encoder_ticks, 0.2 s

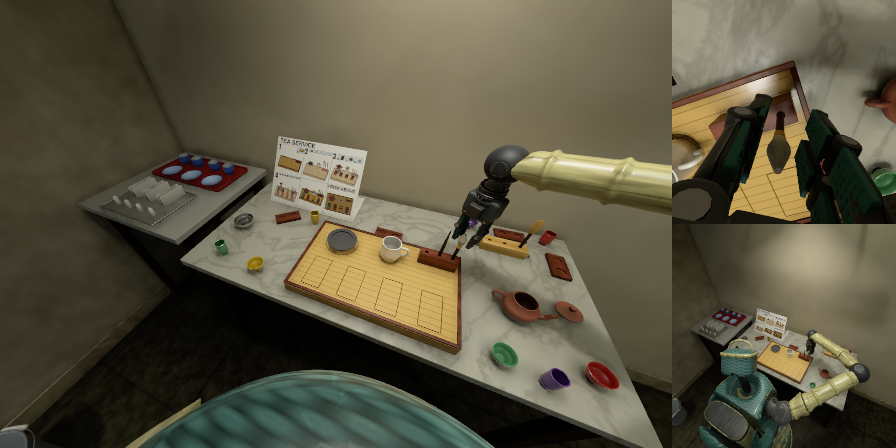R joints 114 42 67 108 -75 -79 96, 710 -153 180, 0 0 -100, -58 -81 0, 34. Torso joints 618. Base. Camera 128 31 653, 69 28 -67, 38 -93 0
3343,2530,2808,3279,1191,1152,3144,34,618,0,0,2048

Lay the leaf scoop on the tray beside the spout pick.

3355,2532,2826,3273,1208,1127,3134,34,619,0,0,2048
